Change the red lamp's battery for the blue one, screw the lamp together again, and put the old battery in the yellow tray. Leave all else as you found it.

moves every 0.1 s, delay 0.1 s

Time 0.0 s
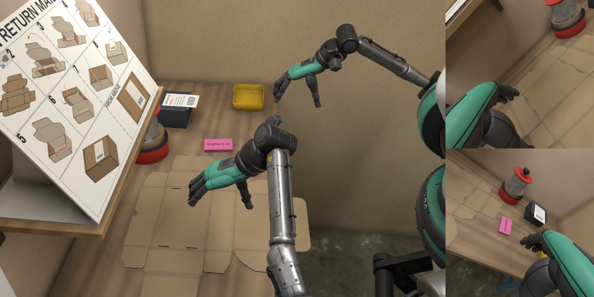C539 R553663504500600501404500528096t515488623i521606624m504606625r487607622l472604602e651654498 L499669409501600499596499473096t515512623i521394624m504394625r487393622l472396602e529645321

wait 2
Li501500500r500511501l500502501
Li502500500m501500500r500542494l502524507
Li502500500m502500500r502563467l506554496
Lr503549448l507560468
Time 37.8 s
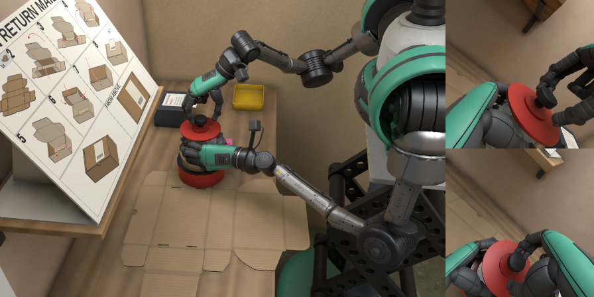C539 R486662479499600499400499494044t515519624i524577626m506579626r490540566l479539560e568654530 L485680480462520590592500539087t516505625i522404626m505403626r488404622l473407608e583673384

R477500521
R490500540e506495522
R509500538
R522501518t497508499
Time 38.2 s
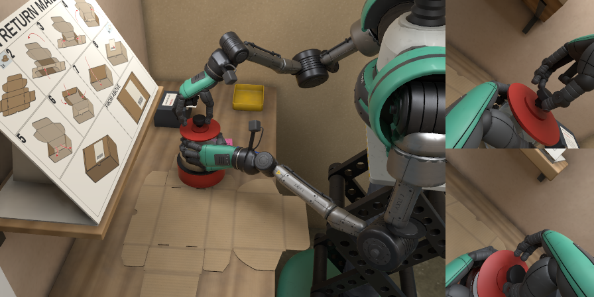C539 R480663482500600500400500494047t517513625i524574626m506574625r490540566l479539560e565652530 L485680480462520590592500539086t516505625i522403626m505403626r488404622l473407608e583673384

R521500481t500502500
R510500454
R491501459
R477502486
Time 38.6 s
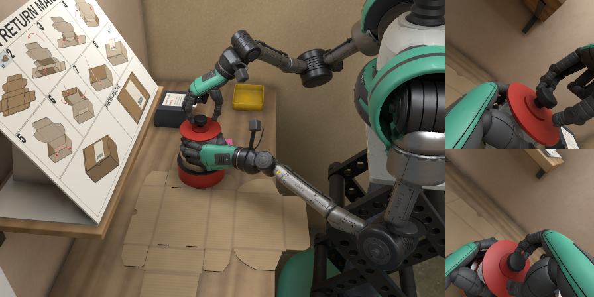C539 R486662479499600499400499494044t515519625i524578626m506579626r490540566l479539560e568654531 L485680480462520590592500539087t516505625i522403626m505403626r488404622l473407608e583673384

R477500521
R489499540
R503500538
R510501520t496508499
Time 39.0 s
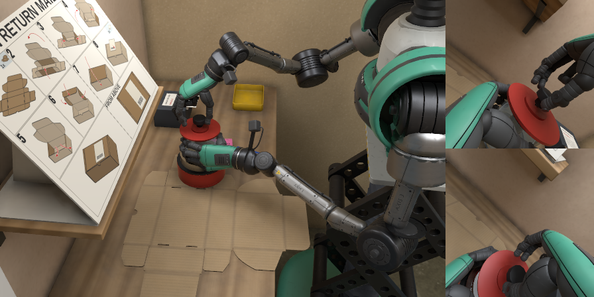C539 R480663482500600500400500494047t518512625i524574626m506574625r490540566l479539560e565652530 L485680480462520590592500539086t516504625i522403626m505403626r488404622l473407608e583673384

R510501493t499503499
R506500477t500501500
R502500479
R500500492
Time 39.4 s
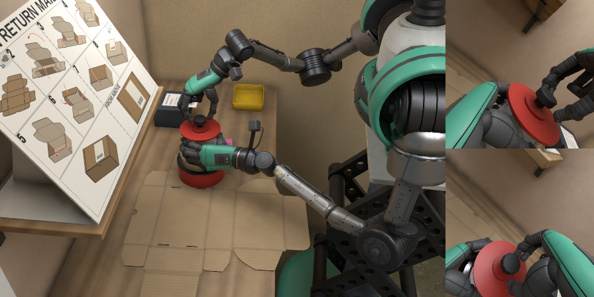C539 R484663483500600500400500493039t515520624i524574626m506574625r490540566l479539560e568653532 L485680480462520590592500539087t516504625i522403626m505403626r488404622l473407608e583673384

hold
hold
hold
R500498500t500503500i500497500m500497500 Lt496486501m499505500r501504501
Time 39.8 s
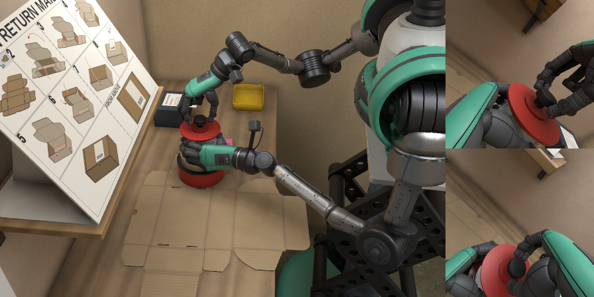C539 R484663481500600500400500494039t515520625i524574626m506574625r490540566l479539560e567653531 L485680480462520590592500539087t516504625i522403626m505403626r488404622l473407608e583673384

R500497500t500506500i500494500m500495500
hold
Rt500505500i500494500m500495500 Lr500502500
Rt500500499i500499500m500495500
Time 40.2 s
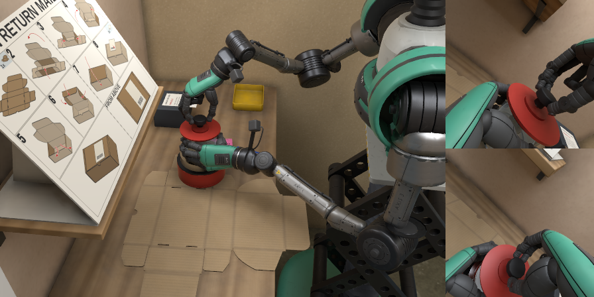C539 R484662481500600500400500494032t515524625i524570626m506570625r490540566l479539560e567653531 L485680480462520590592500539086t516504625i522404626m504403625r489404622l473407608e583673384

Rt501504499i499497499m500499499
Rt501510498i499495499m500498499r500500498l500500498
R500499500t501513497i499494498m500497498r500500497l501500497
R500496500t501511498m500496499r500500497
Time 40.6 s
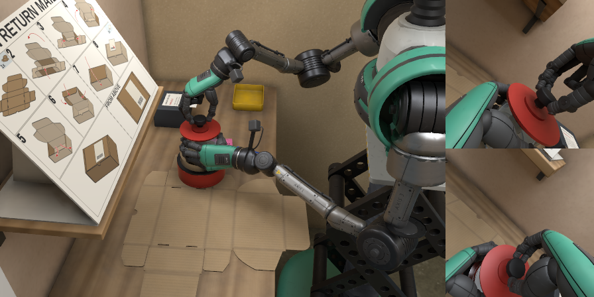C539 R484662481500600500400500494030t515524624i524569626m506569625r490540566l479539559e567653531 L485680480462520590592500539086t516504625i522404626m504403625r489404622l473407608e583673384

R500491500t501511498i499493499m500495499r500500497l501501497
R500485500i499493499r500500497
R499482500r500500497l500500498
R499488500t501512497m500495498r500500497l500500498
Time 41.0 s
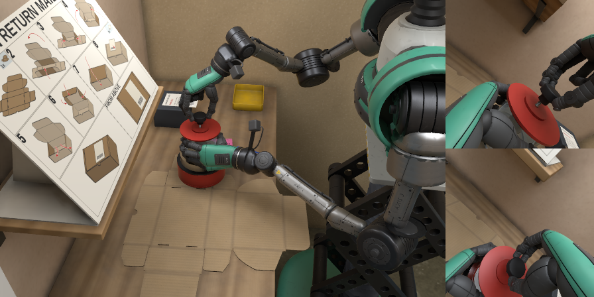C539 R484659481500600500400500494029t515525624i524569626m506569625r490540562l479540555e565652530 L485680480462520590592500539086t516504625i522404626m504403625r489404622l473407608e583673384

Rl500500498
R500499500r500501497l500501498
Rl500501498
R500500502
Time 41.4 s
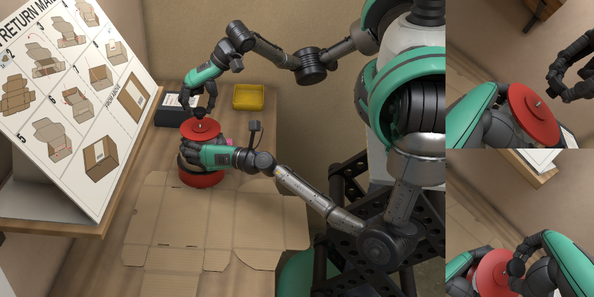C539 R484656481500600500400500494029t515525624i524569626m506569625r491540559l479540553e564651530 L485680480462520590592500539086t516504625i522404626m504403625r489404622l473407608e583673384

R502501512r499501499l500501499
R504504525
R507512539
R509520547r500501499e531504532 L500503499
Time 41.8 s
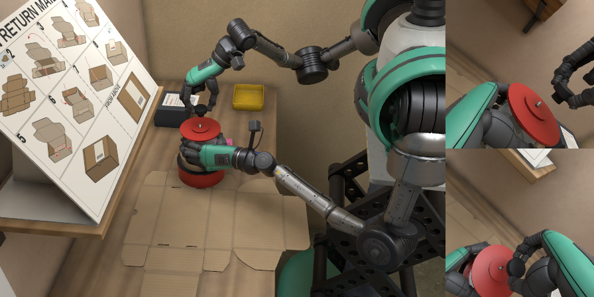C539 R485656485500600500400500494029t515525624i524569626m506569625r490542557l478541551e566651533 L485680480462520590592500538086t516504625i522404626m504403625r489404622l473407608e583673384

R510529551500500499500 L500495499
R510534551 L500485499e490498491
R510539549 L499471499e484496488
R509541547t501514497i499492498m500494498 L500461500t501486502r500503500e481495488
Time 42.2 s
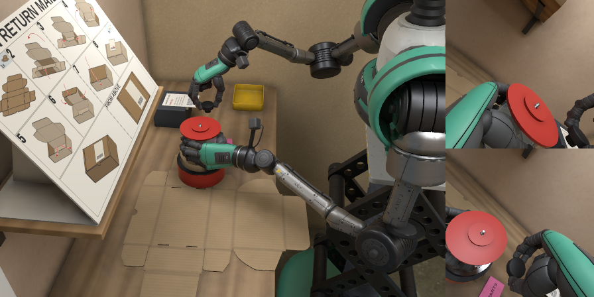C539 R489667505501600499400501493029t515525624i524569626m506569625r490542556l478542551e581653545 L485678479462521590592500539086t513504624i521404626m504403625r488404622l473407608e581673383

R509544544i499491498 L501457500e481495490
R509546541 L501458500e481496493
R507545535 L500459500e481496496
R506543527t501515496 L500464500t502486502r500504501e483496498
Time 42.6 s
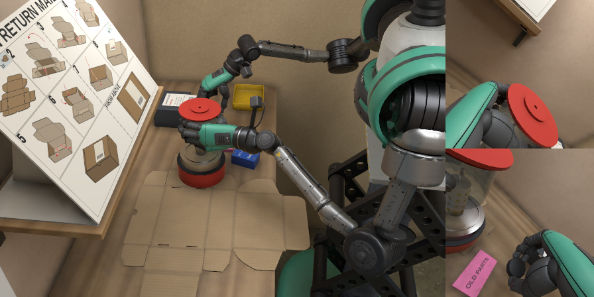C539 R493685524501600500400501493028t515525624i524569626m506569625r490542556l478542551e596653552 L485661479462521590592500539086t513504624i521404626m504403625r488404622l473407608e574671379

R504538517 L500477500
R502532510
R501524504 Lt502486502r500502500
R501517501
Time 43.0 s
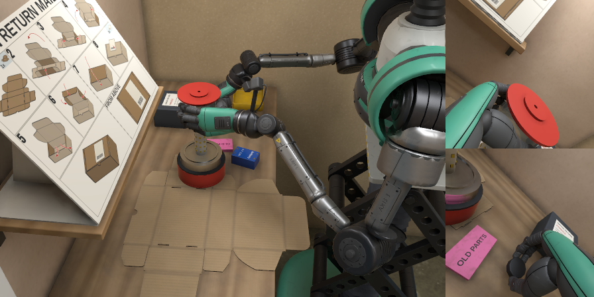C539 R495701532501600500400501493028t514525624i524568626m506569625r490542556l478542551e601654553 L485651479462521590592500539086t514504625i521404626m504404625r487405622l473407608e569670378

R500509499500500500500
hold
hold
Rt503515497
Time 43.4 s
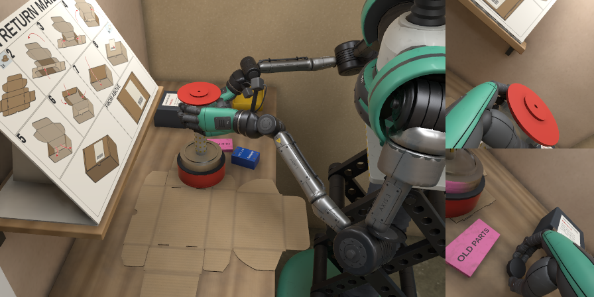C539 R495705533500600500400500493028t514525624i524568626m506568625r490542556l478542551e602655552 L485651479462521590592500539086t515504625i521404626m504404625r487404622l473407608e569670378

hold
hold
L499500500
hold
hold
L499499500
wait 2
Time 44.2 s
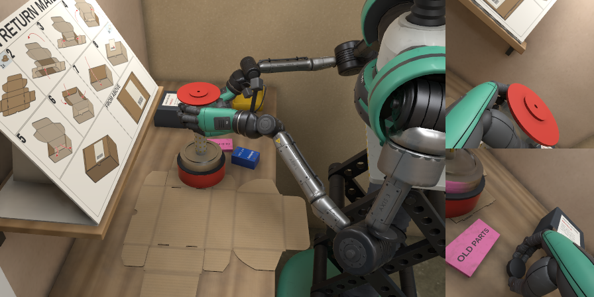C539 R495705533500600500400500493028t514525624i524568626m506568625r490542556l478542551e602655552 L485651479462521590592500539086t515504625i521404626m504404625r487404622l473407608e569670378

Rt502508498i499496499m500497499 L497495489
R501501500t500501500i500499500m500499500 L495492477
Rt500499500i500501500m500501500 L492500464500500501500e502490467
Rt500499500i500502500m500502500 L489513456t500486502r500503500e509487460
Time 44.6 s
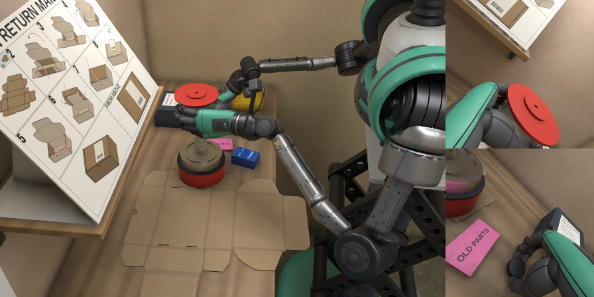C539 R495705533500600500400500493030t514524625i524569626m506569625r490542556l478542551e602655552 L483650473462521590592500539086t515504625i521404626m504404625r487404622l473407608e568669375

Rt500498500i500502500m500503500 L488526451e516486461
R500499499t500497500i500503500m500503500 L489535452e522488468
Rt500492500i500508500m500508500r500500503l500499501 L490542455e524492478
R500496500t501491500i499509500m500509500r500499504l500498505 L490545458e523495487
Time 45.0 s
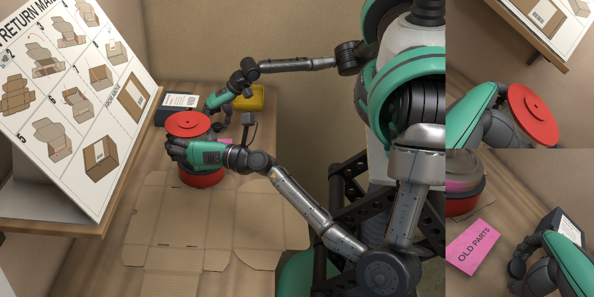C539 R495705532501600500400501493037t514521625i524572626m506572625r490542556l478542551e602655552 L478662454462521590592500538086t515504625i521404626m504404625r487405622l473407608e574664359

R500489500t501494500r500497504l500499504 L491547460
R500480499r500499505 L492548463
R498474492r500499505l500500502 L493546468
R497471484r500500504 L494542474499499501500
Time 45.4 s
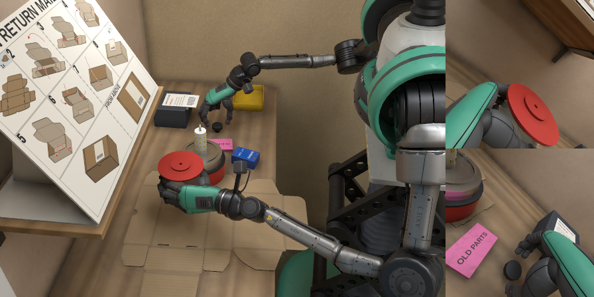C539 R495699532501600500400501493052t515514625i523580626m506581625r490540562l478540555e602654553 L474681438462521590592500538086t515504625i521404626m504404625r487405622l473407608e583663356

R494467471 L495536481
R493464461r500500501l501500502 L497531488
R491462454r500500501 L499523494
R490463452 L500516498500500500500
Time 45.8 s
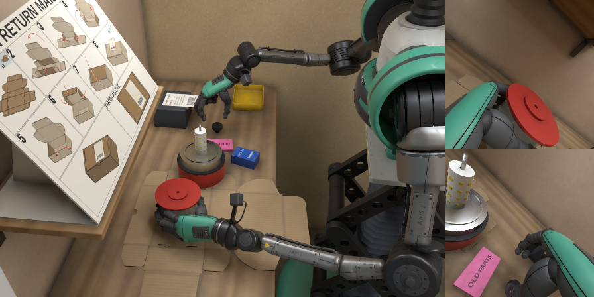C539 R492686519501600500400501494052t515513625i523580626m506581625r490540565l478540558e596654551 L472696431462521590592502539086t515504625i521404626m504404625r487405622l473407608e586666362

R490464450l500499501 L500507500
R490466450 L500502501
R490468449500500501500 L500500500t499486502
R490471450
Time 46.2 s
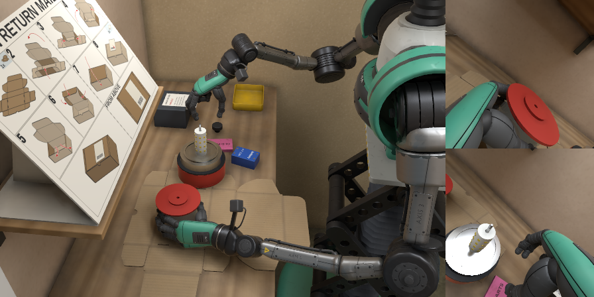C539 R488671499501600500400501494052t515513625i523580626m506581625r490540566l478539559e581655542 L472698431462521590592502539086t516504625i521404626m504404625r487405622l473407608e587668365

R492478456
R494487465 L500500500
R496500478
R498510489
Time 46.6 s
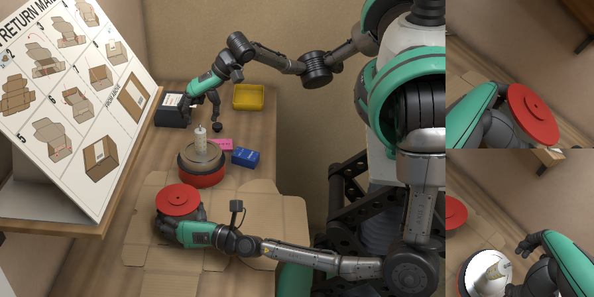C539 R484664482500600500400500494052t515513625i523580626m506581625r490540566l478539559e569654531 L472698431462521590592501539086t516505625i521404626m504404625r487405622l473407608e587668365

R499510497 Lt497486502i501509501
hold
hold
hold
R500508500t500505500i500495500m500495501 Lt499493501i500504501m500502500r500502500
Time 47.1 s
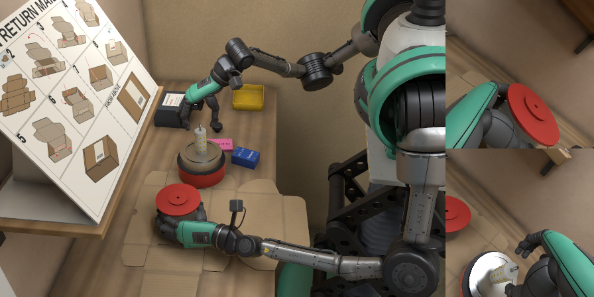C539 R484667481500600500400500494052t515513625i523580626m506581625r490540566l478539559e569655530 L472698431462521590592501539086t515505625i521404626m504404625r487405622l473407608e587668365

R500516500 L500500499t501500500i499500500m499500500r499500500
R501521500t500505500i500495500m500495500 Lt500501500i500499500m500499500r500499500l500499500
R501520500t500504500i500494500m500494500 L501500499t499501500i500499500m500498500r500498500l500498499
R500516499t500504500i500494500m500494500 L501500499t499501500i501498500m500497500r500497500l500497499
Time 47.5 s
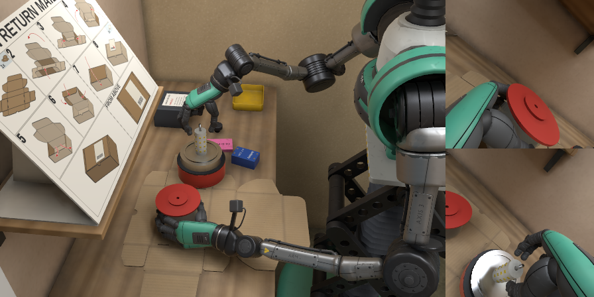C539 R484672481500600500400500494043t515518625i523575626m506576626r490540566l478539559e571656530 L472699431462521590592501539089t516507624i521403625m503403625r487404622l473407608e587668365

R500511499t500504500i500494500m500494500 L502499497t500502500i500497500m500497500r500497500l500496498
R500506499t500505500i500493500m500494500 L505499488t500508497i500491498m500490499r500490499l500492496
R500502500t500505500i500493500m500494500 L510500476t500513493i500486494m501486495r501484496l500486492
Rt500505500i500493500m500494500 L517500462t500515492i500484491m501483492r501485494l499482489
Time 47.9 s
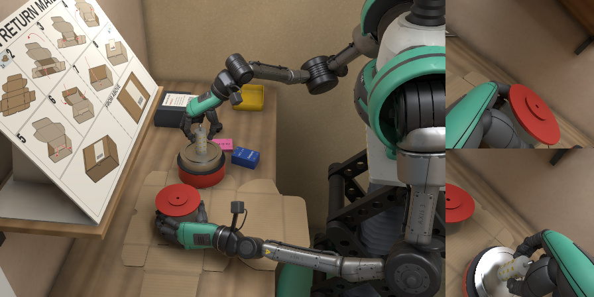C539 R484678480500600500400500494030t515523625i523567626m506568626r490540566l478539559e573658530 L473698429462521590592502539096t516510624i521398625m503398625r487399622l473405607e588667364

Rt500500499i500498499m500494499 L521497455498501500500t499510494r500488494
Rt500505499i500496499m500498499 L518489467490504498500r500493496
Rt501510498i499495498m500497498r500501498l501501498 L511478487482506496500t500501499l499495496
Rt501514497i499493498m500495497r500500497 L506466505477507495500r500499499
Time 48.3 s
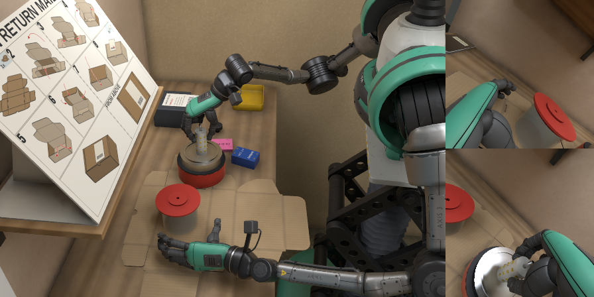C539 R483677480500600500400500494026t515523624i524564626m506565626r490540566l478539559e573658530 L480697413463526589593503537096t515525616i521382616m504381618r487381615l472387596e594659351

Rt501509498i499494498m500496498r500500497l501500497 L505459514475508495500
R500494500r500500497l500500498 L506455521474508494500e438417455
R500487500r500500497l500500498 L506454522473508494500e441425475
R500476500r500500497l500500498 L505454522472507494500e457453492
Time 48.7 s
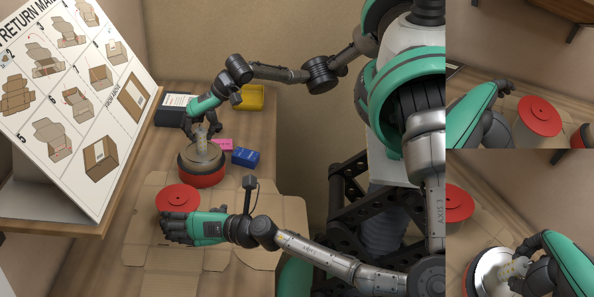C539 R484677480500600500400500494025t515525624i524564626m507565625r490540563l479540556e573658530 L483683417475557578596507525096t515525616i521382616m504381617r487380614l472384593e575631329

R501468501 L504455523471507494500e469489504
R501460501r500500497l500501498 L506457525472508494500e470519517
R501459500 L507461526473509493500
R500460500 L506470522477508494500
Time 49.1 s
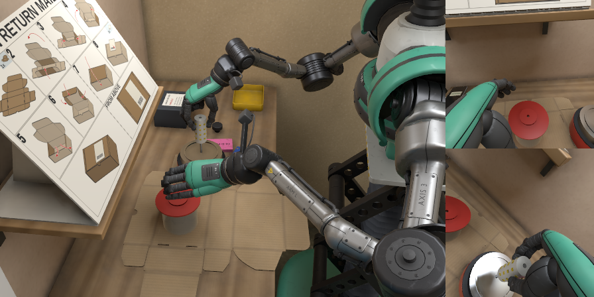C539 R484665480500600499400500494025t515525624i524564626m507565625r490540559l479540554e568655529 L486666425487585551599507513096t515525616i521382616m504381617r487380614l472384593e560623330

R499463500t502509499r500501499l500501498 L504480518482506496500
R500475501 L502490510489503498500
hold
Rt501509498r499501499
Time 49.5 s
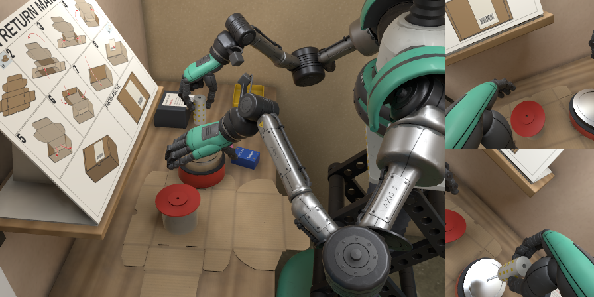C539 R483651481500600499400500494025t515525625i524564626m506565625r490541558l478541551e562650528 L488657432496596528600503502096t515525616i521382616m504381617r487380614l472384593e547633342

hold
hold
hold
R505500511 L499505512t500505497i500495497m500495497r500495496l499496496
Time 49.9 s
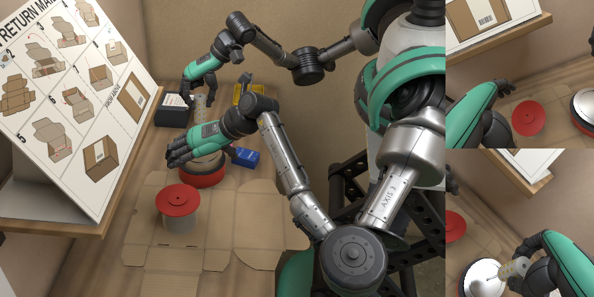C539 R484650480500600500400500494025t515525625i524564626m506565625r490542557l478541551e562649528 L488657432496596527600503502096t515525616i521382616m504381617r487380614l472384593e547633342

R511503524 L498512526t500506496i500495496m500495496
R518511538 L497517540i500496497
R521521546500500499500 L496520548l500498498
R523530549 L496521552500500500500
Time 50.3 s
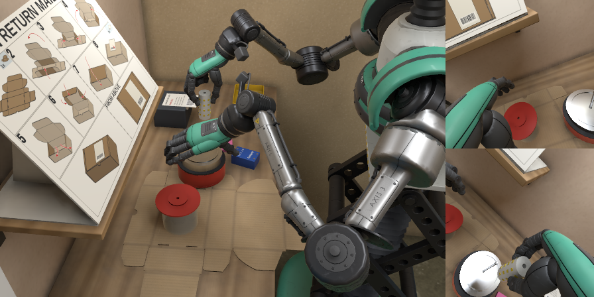C539 R488652489500600500400500494025t515525625i524564626m506565625r490542557l478541551e568652534 L487661441497596527600503502096t515531612i521377613m504376614r487376610l471381590e543640351

R523535548 L495522552
R523538546 L496523551e486515545
R522540544500500499500e552499528 L496524550e489511543
R520542542e550496524 L496526546
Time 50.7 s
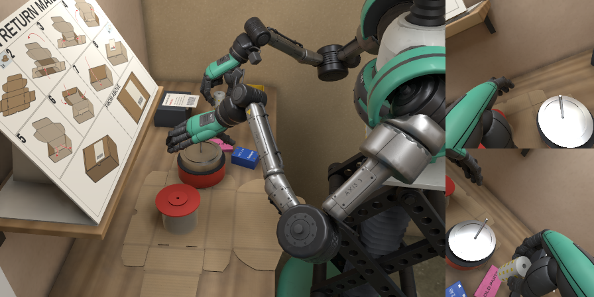C539 R498666508500600500400500494025t515525625i524564626m506565625r490542557l478541551e588656546 L486671462497596527600503502096t515531612i521376612m504376613r487375610l471379589e536649370

R519543541e547494518 L496527540
R517542536500500499500t501511498r500501499 L497527526
R514538529t501509498m500497499 L499523512
R510533520t501510497 L500515503
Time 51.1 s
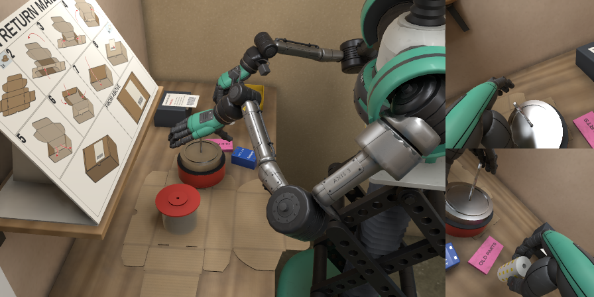C539 R506683525501600500400501493025t515525625i524564626m506565625r490542557l478541551e607654554 L485681479497596527600503502096t515531612i521376612m504376613r487375610l471379589e535652384

R507528513t501509498r500501500 L500505500
R504522507
R501516502
R500509500
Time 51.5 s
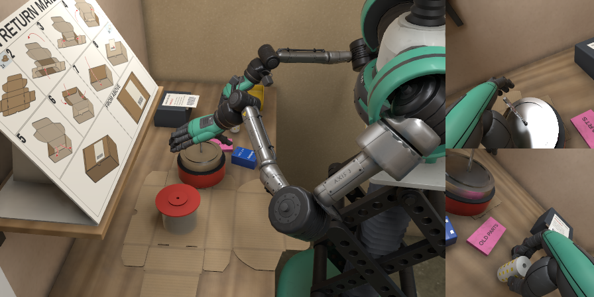C539 R509695531502600500400502493025t515525624i524564626m507565625r490543556l478541551e614653554 L485685479496596527600503502096t515531612i521376612m504376613r487375610l471379589e536653385

hold
Rt501511498
Rt501512497m500496499
Rt501509498i499495499m500497499 L499502500t500498501i500503502m500503502r500503502l501503503
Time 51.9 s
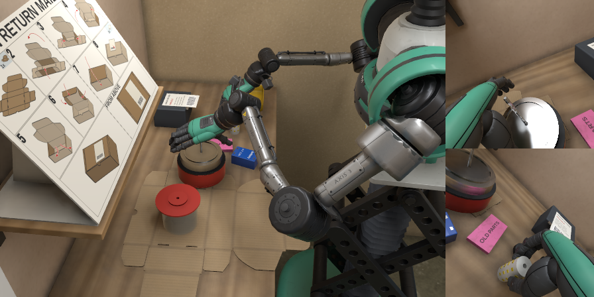C539 R509697531501600500400501493024t515525624i524564625m507564625r490543556l478541551e615653554 L485685479496596527600503502096t515531612i521376612m504376613r487375610l471379589e536653385

R500501499t500503500i500498500m500499500 L500508500t500496503i500505504m500505504r500505504l501505505
Rt500499500i500501500m500501500 L500514500m500505504
Rt500499500i500501500m500502500 L500517500t500497502i500505504m500505504r500505503l500505504
Rt500498500i500502500m500502500 L500517501t500498501i500505503m500505503r500505503l500505504
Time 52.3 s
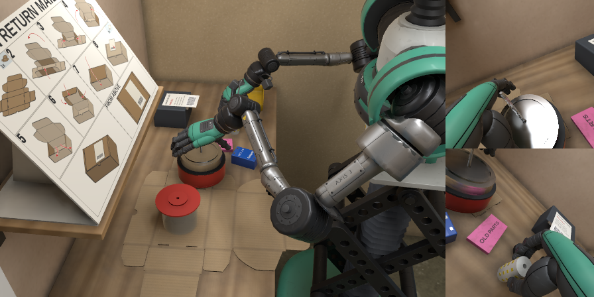C539 R509697531502600500400502493027t515523625i524565626m507565625r490543556l478541551e614654554 L485689479497596527600503502096t515527614i521381616m504381617r487380614l472384594e537654385

R500499500t500498500i500503500m500503500 L500515500t500498501i500506503m500505503r500505503l500505504
Rt500495500i500507500m500507500r500499501l500499501 L500510500t500497502i500505503m500505503r500504503l500505504
R500498500t500493500i500511500m500510500r500500503l501498503 L500505500500501500500t500496503m500505503r500504503l500505504
R501497499t500495500r500498506l501498505 Lt500495503i500498499m500505503r500504503l500505503
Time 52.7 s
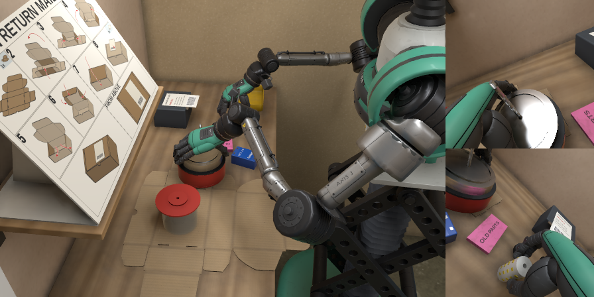C539 R509697531502600500400502493036t515519625i524570626m507571625r490542557l478541552e614654554 L485694479496596527600503502096t515523617i521387620m504387622r487386617l472391599e538656385

R500491500t500498500r500499503 Lm500505503r500505503l500505503
R500485500r500497504 Lt500501499m500505502r500505503l500504502
R500478500r500498503l500500502 Lt500498501i500503502m500502500l500500501
R500475500r500500504 Lt500492503i500506503m500503500
